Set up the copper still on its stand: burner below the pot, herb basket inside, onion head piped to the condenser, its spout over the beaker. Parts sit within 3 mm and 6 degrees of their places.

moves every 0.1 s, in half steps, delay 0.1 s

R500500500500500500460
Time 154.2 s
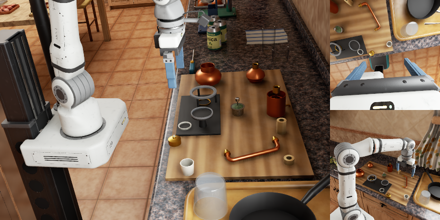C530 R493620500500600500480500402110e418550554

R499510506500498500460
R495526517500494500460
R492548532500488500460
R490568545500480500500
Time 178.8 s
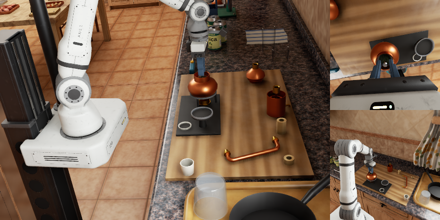C530 R514661591500600499480499402023e437554572

hold
R500482500
R502464502
R514460512
R533470524500500500521
R561486542
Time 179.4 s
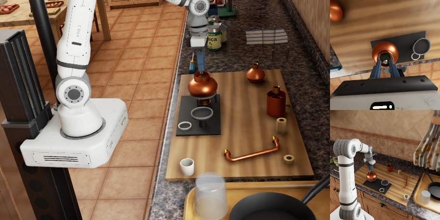C530 R516655592500600499480499402023e437554573

R581500554
R591510560
R591516562
R591516562502500500500
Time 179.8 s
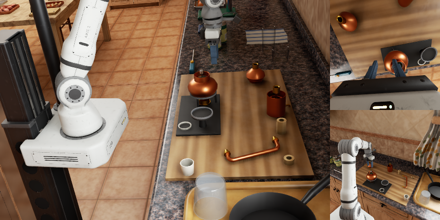C530 R532655603499600499480499402044e452562579

R591516562
R591518562
R589522563
R587528561
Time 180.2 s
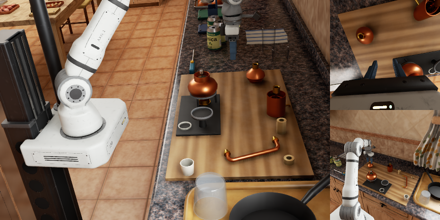C530 R551659616499600499480499402044e469576587

R584532558
R572538548502500498500
R554540537
R533536522
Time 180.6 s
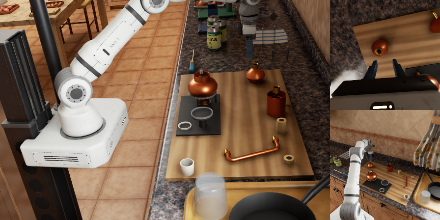C530 R566666627499600500480499402044e482593594

R516528511
R505516503
R500506500
hold
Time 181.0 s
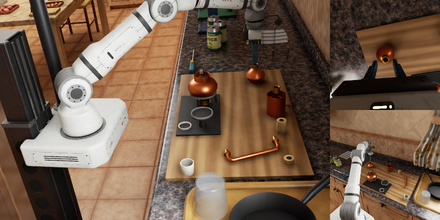C530 R569671629500600500480500402044e484597595

hold
R500510498
R499522496
R501532496
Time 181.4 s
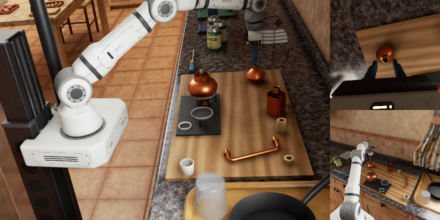C530 R569673629500600500480500402044e484597595

R502532498
R500528500
R500520500
R500512500
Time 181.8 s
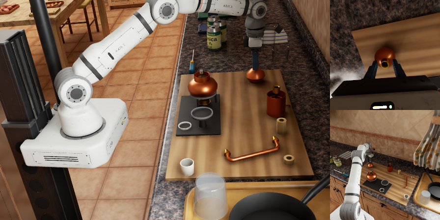C530 R570679629500600500480500402044e485599596

hold
hold
R498498500500500500473
hold
hold
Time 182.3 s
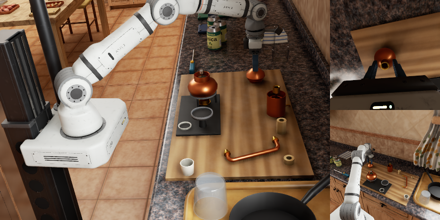C530 R570679629500600500480500402040e485599596

R500500500
hold
hold
hold
R500500500500500500491
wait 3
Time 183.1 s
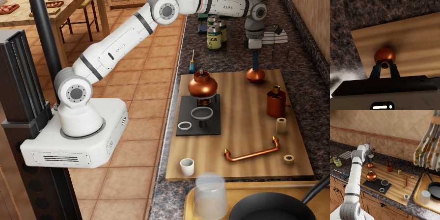C530 R570679629500600500480500402023e485599596

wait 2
R498480498
R493460495
R472440481
R449432467
R430428454
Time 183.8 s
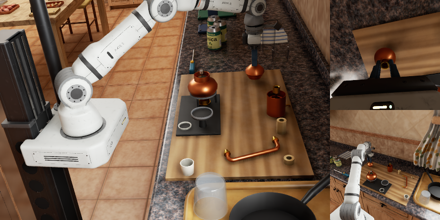C530 R566671626500600500480500402023e480589593

R423432449
R419436448
R419438446
R418438444
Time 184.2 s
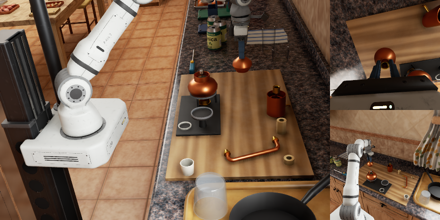C530 R553660617500600500480500402023e468575587

R418438444
R419440446
R419440446
R418444444
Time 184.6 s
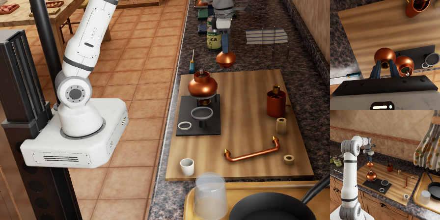C530 R534646605500600500480500402023e447559577

R418448444
R423464449
R435484455
R456514472
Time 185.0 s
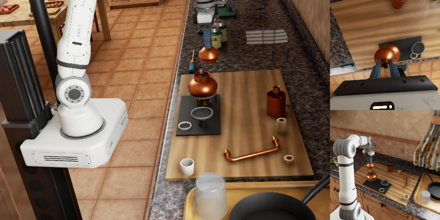C530 R520638595500600500480500402023e433553572

R479534486
R493540495
R500534498
R500518500
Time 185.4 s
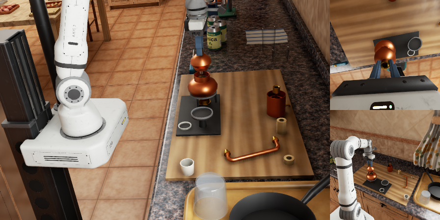C530 R514644591500600500480500402023e430552570

R500506500
hold
hold
hold
R500502500
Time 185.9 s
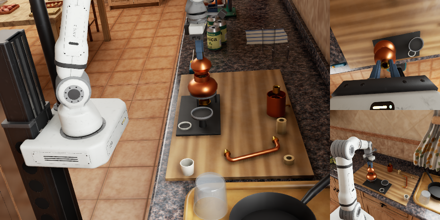C530 R514645590500600500480500402023e430552570

R498506500
R498510500
R500510502
R500510500
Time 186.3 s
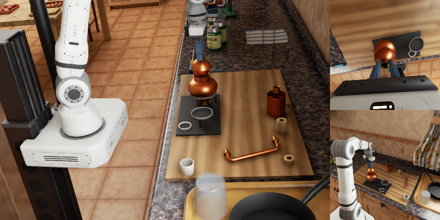C530 R514647590500600500480500402023e430552570

R500508500
R500508500
R500508500
R500510500
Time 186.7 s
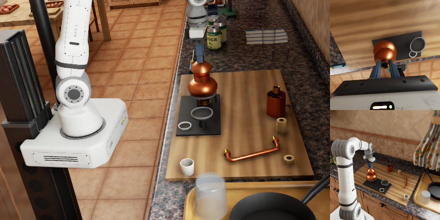C530 R514649591500600500480500402023e432552571

R500508500
R500504500
hold
hold
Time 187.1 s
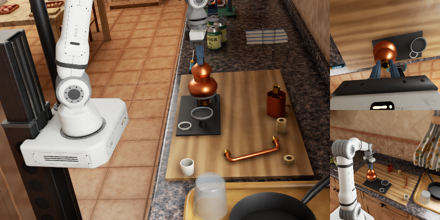C530 R514650591500600500480500402023e432552571

R498500500500500500511
hold
hold
R500500500
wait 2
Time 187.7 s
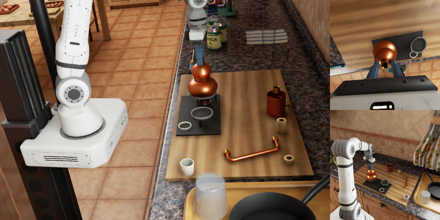C530 R514650591500600500480500402034e432552571

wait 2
R500478500
R499456496
R494442481
R490446459500500500526
